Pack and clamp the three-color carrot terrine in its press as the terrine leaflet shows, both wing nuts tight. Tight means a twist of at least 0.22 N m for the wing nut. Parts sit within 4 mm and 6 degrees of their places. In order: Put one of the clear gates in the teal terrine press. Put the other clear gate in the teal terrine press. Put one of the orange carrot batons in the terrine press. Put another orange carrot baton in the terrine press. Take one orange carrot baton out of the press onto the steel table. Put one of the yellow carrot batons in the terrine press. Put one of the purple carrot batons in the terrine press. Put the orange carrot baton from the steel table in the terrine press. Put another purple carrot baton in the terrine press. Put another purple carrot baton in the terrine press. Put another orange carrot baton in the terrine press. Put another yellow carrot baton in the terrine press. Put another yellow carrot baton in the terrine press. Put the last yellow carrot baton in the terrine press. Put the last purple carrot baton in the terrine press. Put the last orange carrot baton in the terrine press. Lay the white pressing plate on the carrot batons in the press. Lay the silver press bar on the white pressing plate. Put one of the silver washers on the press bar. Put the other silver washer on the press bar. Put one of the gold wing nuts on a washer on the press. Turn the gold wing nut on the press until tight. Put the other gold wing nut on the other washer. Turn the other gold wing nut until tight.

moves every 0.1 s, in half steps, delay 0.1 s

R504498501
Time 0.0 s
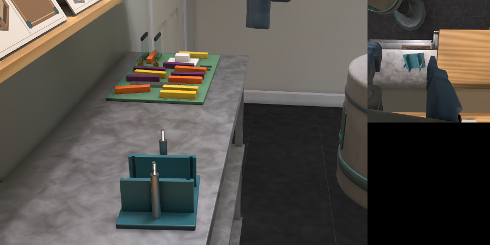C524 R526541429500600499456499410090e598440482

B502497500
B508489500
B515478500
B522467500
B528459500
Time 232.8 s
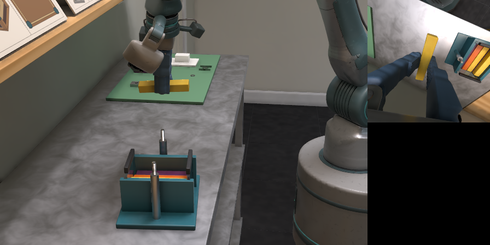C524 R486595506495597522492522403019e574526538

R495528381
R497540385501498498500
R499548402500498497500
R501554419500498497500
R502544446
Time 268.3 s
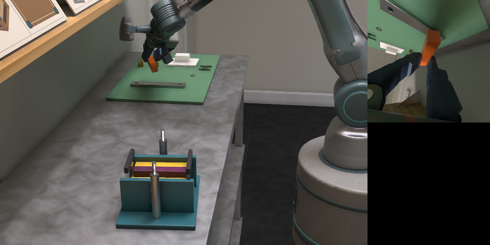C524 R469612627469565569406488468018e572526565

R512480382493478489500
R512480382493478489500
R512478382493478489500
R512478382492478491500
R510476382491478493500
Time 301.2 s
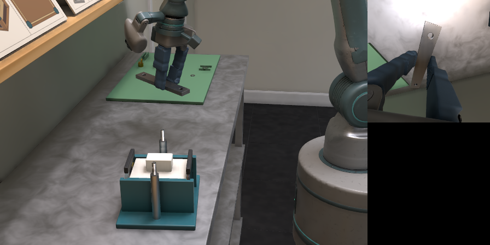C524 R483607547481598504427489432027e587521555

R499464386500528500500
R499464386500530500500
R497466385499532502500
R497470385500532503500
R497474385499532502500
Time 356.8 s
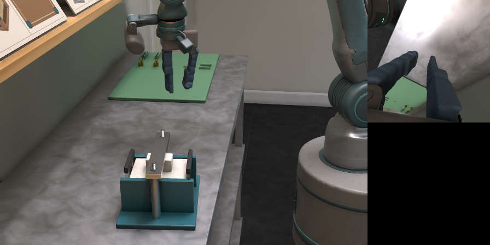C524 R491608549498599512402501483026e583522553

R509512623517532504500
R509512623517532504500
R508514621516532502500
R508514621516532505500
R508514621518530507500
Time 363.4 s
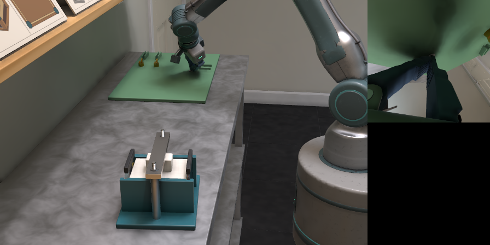C524 R507636671512578561448453571000e566534587

R534498496
R532498498
R530498498
R522494497
R512486497500498500500
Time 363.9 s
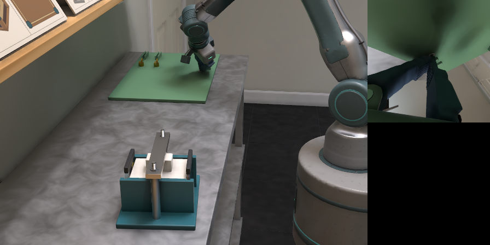C524 R515636670512579561448453571000e571531586

R504478498500496497500
R501474498495488491500
R500476497488478486500
R501474493480464477500
R502474491475450470510
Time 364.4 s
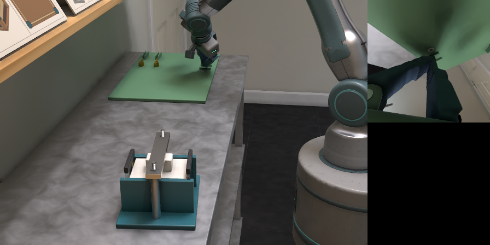C524 R516631670511580558438460568000e574529584

R501478493472436465507
R501486493466426463513
R499492494465420464500
R499498494467416468515
R499502494467414474500
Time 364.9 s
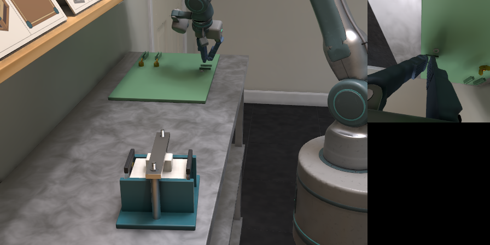C524 R516627668509591541403499522005e577528586

R499504494467412477507
R500504497468412482500
R499504494468410485500
R499506494470410489500
R501506496471410495500
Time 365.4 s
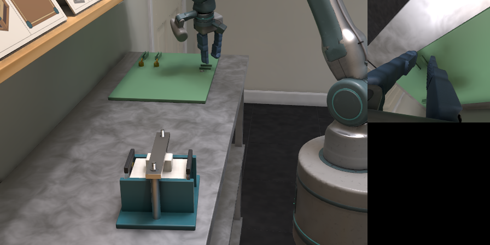C524 R516628668503598518420514441027e576531593

R501504496474416500500
R500502497479428501500
R500502497486446502500
R500500497490466503500
R501498496496484502500
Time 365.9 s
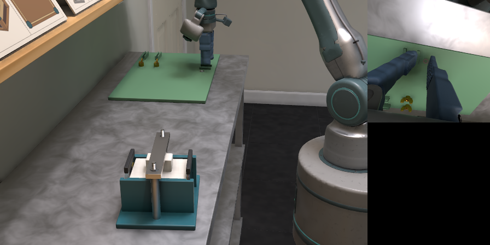C524 R515630667499600498478498402027e574535600

hold
R502498497500500500500
hold
hold
R500496497
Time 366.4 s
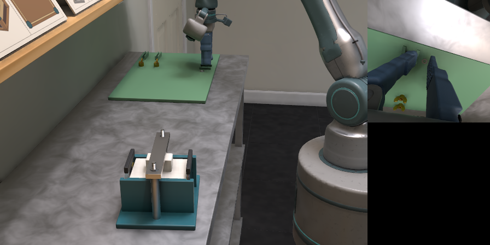C524 R516630667499600496485496401027e574535601

hold
hold
hold
R501498498500500500482
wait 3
R495502496502500501500
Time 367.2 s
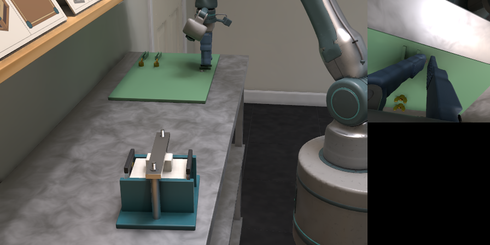C524 R515630667499600496485496401008e574535601

R489512494504500501500
R485522493506500499500
R483524492506502499500
R488522496506502499500
R495516496503500500500
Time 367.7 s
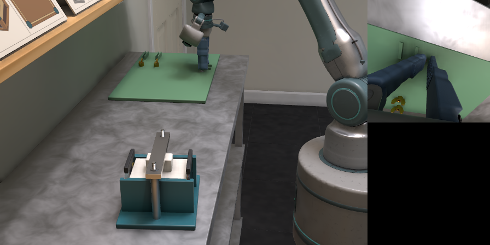C524 R512635666499600499485499401008e572536600

R500510497
hold
hold
R500500503
R503498510
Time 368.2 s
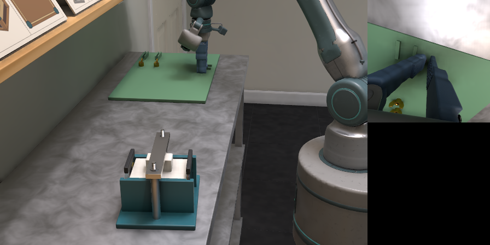C524 R512637666499600500485500401008e571537601

R503498515
R505500517
R504500511
R504502508
R503504505
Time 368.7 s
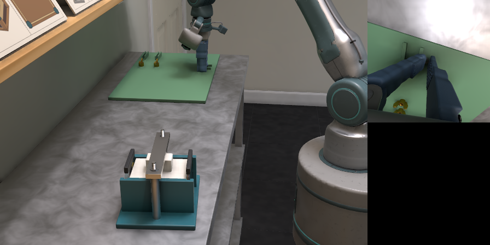C524 R512637670499600500485500401008e571538603

R503506502
hold
hold
R502500504506500499500
R502496504510500497500
R502494504517500498500
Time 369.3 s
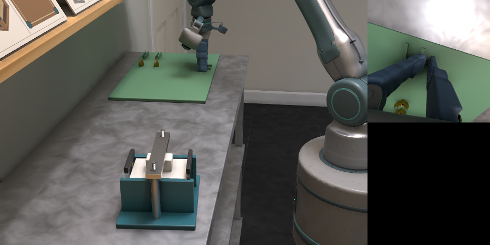C524 R512637671499600501485501401008e571538603

R502492507522500497500
R502492504525500497500
R502494501527500496500
R502492501529500495500
R502492501529500495500
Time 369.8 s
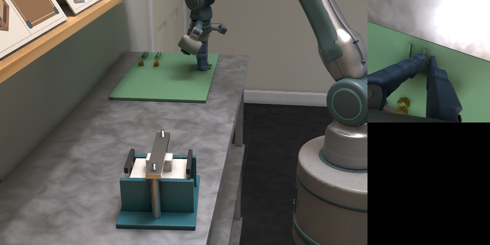C524 R513636672502598520485520403008e572534597

R502492504527500496500
R502492504522500497500
R502494504510500500500
R502494504496500502500
R503496505482500501500
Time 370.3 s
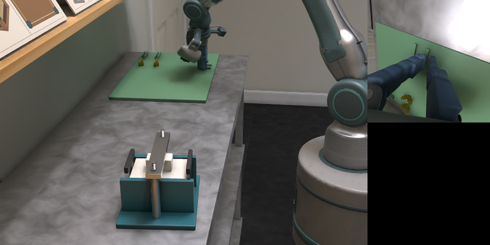C524 R513635673505592539486540409008e572532591

R502498504472500503500
R502498501467500507500
R503496500467500507500
R501496498479500504500
R500498497492500501500
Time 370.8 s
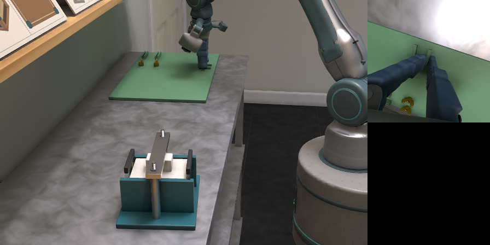C524 R513635675501599516485516402008e572536599

hold
hold
hold
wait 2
R501502498486498502500
R501508498472498503500
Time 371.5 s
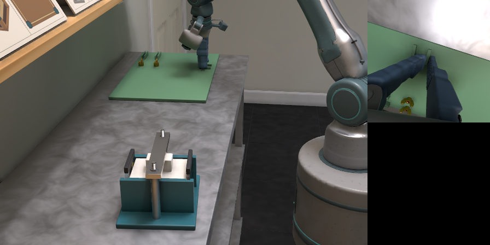C524 R513635675501599512485512402008e572536601

R502508504478500503500
hold
R502498501
R503496502
R502496504500500500500
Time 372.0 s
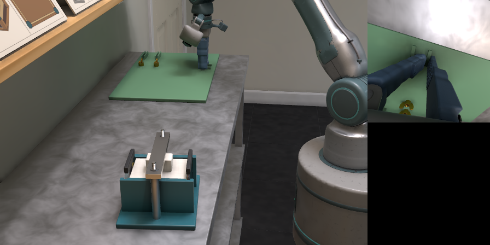C524 R513636675500600498485498401008e570541607

R502494504
R502492504
R503490502
R503490502
R502490501
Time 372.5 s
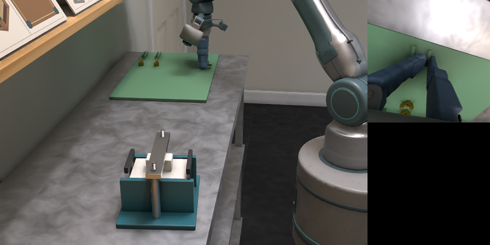C524 R513636676500600497486497401008e570541607

R502488504
R502488504
hold
hold
hold
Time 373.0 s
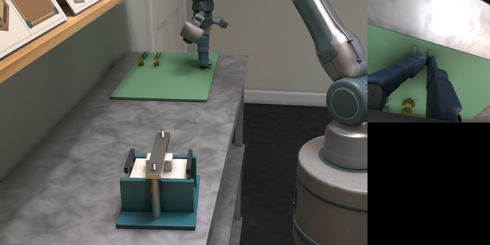C524 R513634677500600498485498401008e571541607

hold
hold
R501496496
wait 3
R501490496
R501480496496500502506
R505478494489500501500
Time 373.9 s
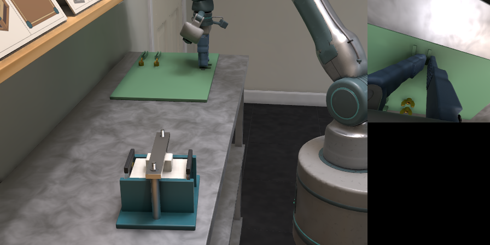C524 R513634676500600498485498401008e571541607

R506484492483500502509
R505488491479500504500
R506486492479500504504
R506488492480500502500
R505488491483500502500
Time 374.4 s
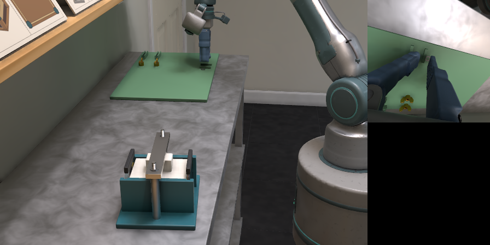C524 R514630675497598483486483403022e571544612

hold
hold
hold
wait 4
R501496498500500500487
hold
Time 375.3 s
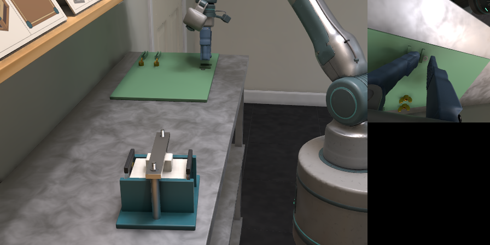C524 R515629674496597475486475404022e571546614

hold
hold
R500498497
R499504494506500499500
R496510492513500500500
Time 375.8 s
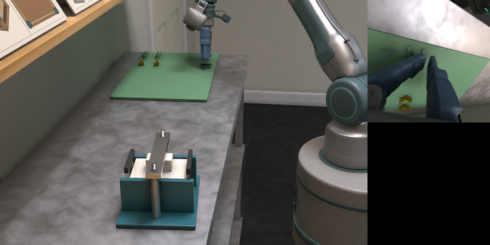C524 R515629674496597475486475404009e571546614

R496512489517500498500
R496514489520500498500
R495516491520500498500
R495516491520498498500
R496514492518498499500
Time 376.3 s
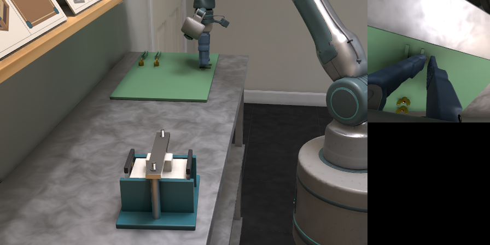C524 R514633673498599490486490402009e571541608

R497512490516500500500
R499510494508500499500
R500512497
hold
hold
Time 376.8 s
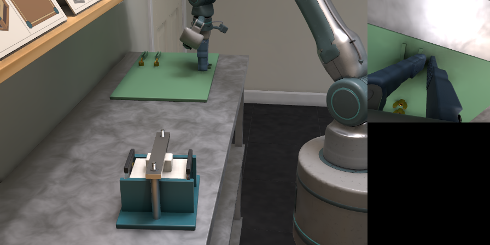C524 R513637671499600500487500401009e571538604

R502502501
R502500504
R502500507
R502502507
R503504505
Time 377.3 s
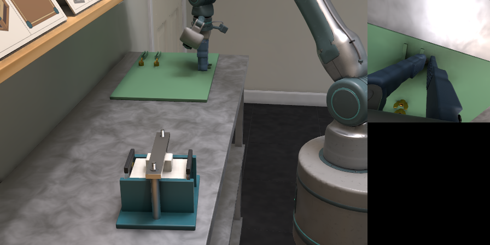C524 R513637672499600500487500401009e571539604

R502504504
R502506504
hold
hold
R502500504506500499500
R502496504510500497500
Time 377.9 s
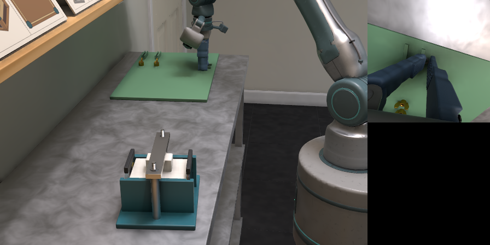C524 R513637673499600500487500401009e571539605

R502494504517500498500
R502492504522500497500
R503492505525502497500
R503492505527502496500
R503492505528500497500
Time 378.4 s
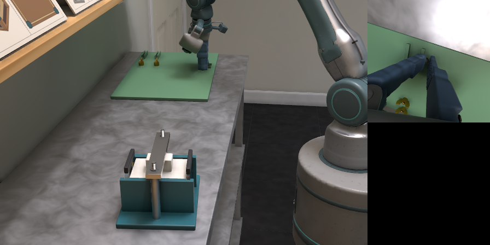C524 R513636674502598518486518403009e572536600

R502492504528500497500
R502492504527500496500
R502494507521500496500
R502494507
R502496507496500502500
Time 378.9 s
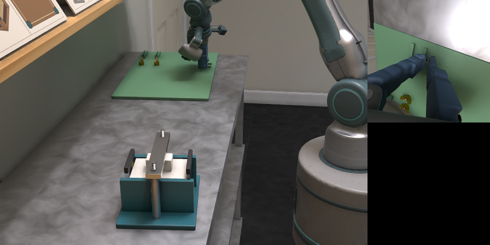C524 R513635675505592539487540409009e572532593

R504500508482500503500
R505502507472500503500
R503504505466500504500
R503504502465500505500
R502506501476500504500
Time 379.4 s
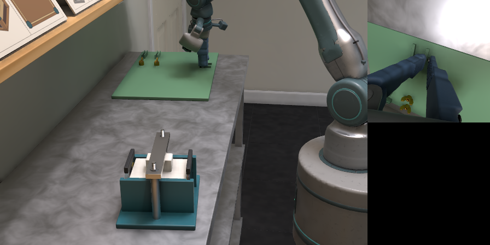C524 R513634677502598520486520403009e572535598

R503506500
hold
hold
hold
hold
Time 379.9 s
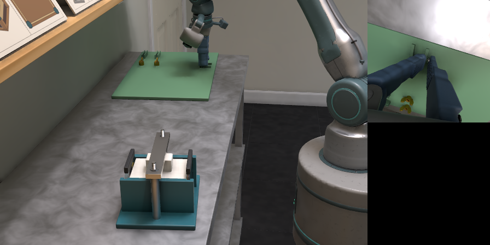C524 R513634677501599513486513402009e572537602

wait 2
R502502501483498502500
R503500502470496502500
R502498507476496501500
R502498504
R503494500
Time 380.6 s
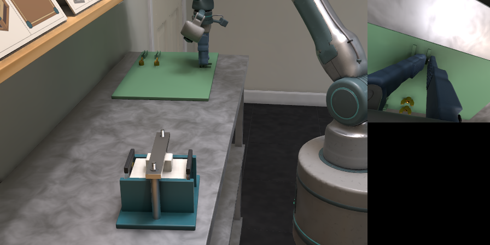C524 R514633679500600498488498401009e571541608

R501490496
R500490490
R498496486
R499506489
R499514494
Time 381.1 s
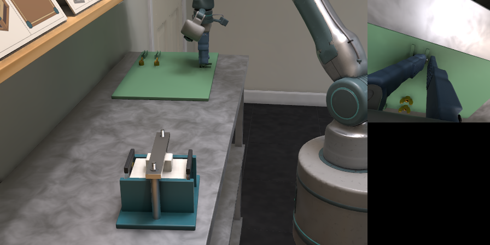C524 R514633677500600498488498401009e571541607

R501516498
R502512501
R502506504
R502500504
R502496504
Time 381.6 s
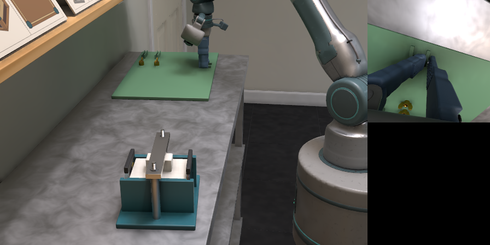C524 R514636678500600498488498401009e570542608

R500496503
R502498504
R502496504
R502496504
R502494504
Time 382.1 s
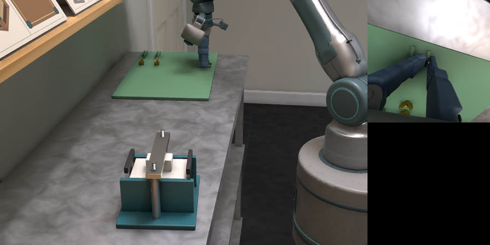C524 R514636679500600498488498401009e570542609

R502492504
hold
R502492501
R503490502
R502490504
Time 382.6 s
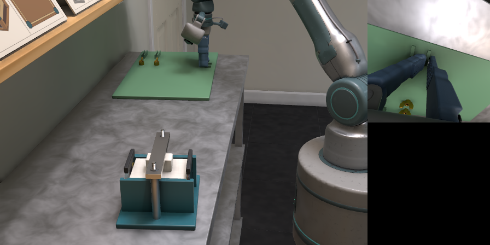C524 R514635679500600498488498401009e570542609

R502490504
hold
hold
hold
hold
R502488497499500502500
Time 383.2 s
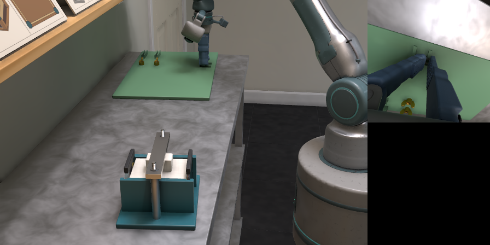C524 R514634680500600498488498401009e570542609

R502480497494500501506
R505478494489500501500
R505486491483500502510
R506486492480500502500
R506486492479500504503
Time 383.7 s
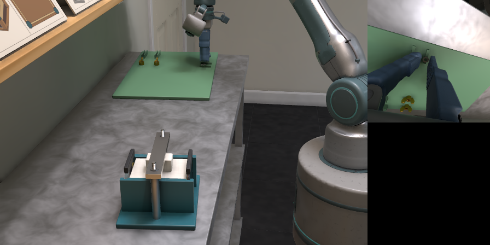C524 R515631679498599488488488401019e571544612

R507486491480500502500
R505488491483500502500
hold
R502496497
hold
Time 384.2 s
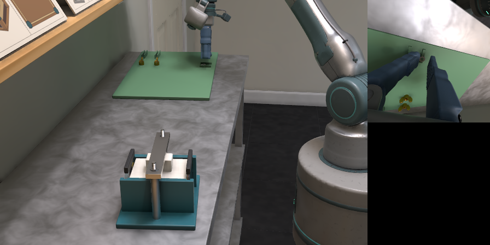C524 R515629678497597475489475404022e570548617

hold
hold
hold
hold
R501498498
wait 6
R495508496500500500496
R490520497
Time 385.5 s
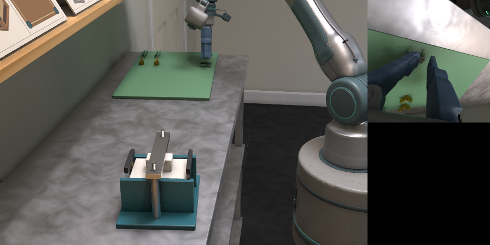C524 R516629678497597475489475404022e570548617

R490526497
R494524498
R497518498502500501500
R498514499
R500512497
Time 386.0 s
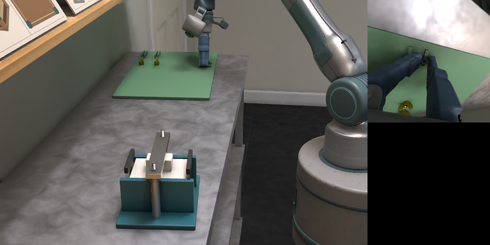C524 R514636678497597475489475404018e569550618

R500510497
hold
R501502498
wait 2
R501500498
R501496498
hold
R502496501500500500497
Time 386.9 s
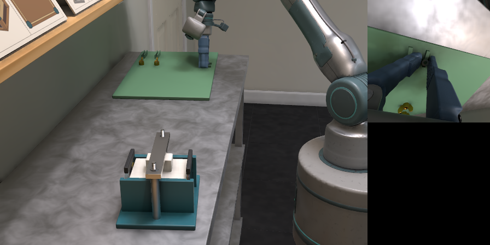C524 R513637678496597475489475404017e568551619

R502498501
R503500500
hold
R502500497500500500497
hold
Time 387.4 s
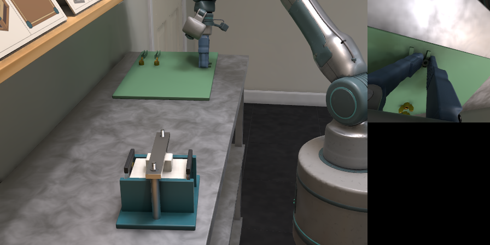C524 R513637679496597475489475404012e568551619

hold
hold
R500500497501500498511
hold
hold
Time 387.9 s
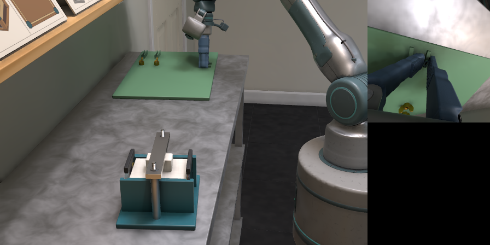C524 R514637679497597475489475404016e568551619

hold
R503502500
R504494498
R505484497
R509470502
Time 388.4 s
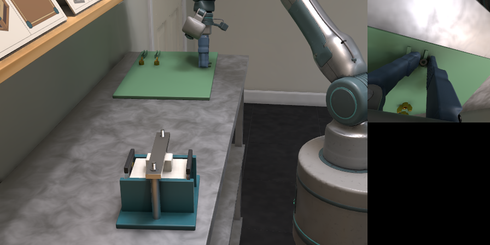C524 R514636678497597476489475404021e568551618

R510462503
R510464500
R508472499
R506482499
hold
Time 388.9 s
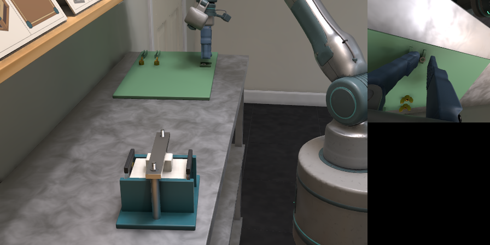C524 R516629679497597476489475404022e570549618

R500498497
hold
hold
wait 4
R495508496502500501495
R490520497
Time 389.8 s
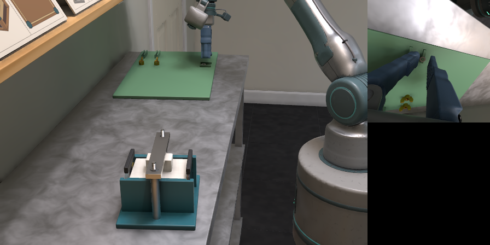C524 R516629679497597475489475404022e570549618

R490526497499498502500
R493524497
R498518496
R501514496
R502512497
